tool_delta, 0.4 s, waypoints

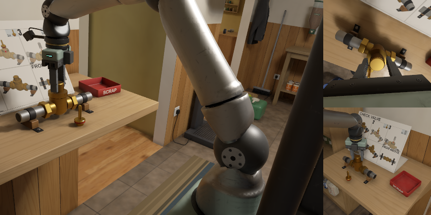R -291 308 823, 0 100 0, 4 0 100, 46. Camera 1297, 5 38 92, 99 -12 0

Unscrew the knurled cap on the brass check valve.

R500500500500500603500
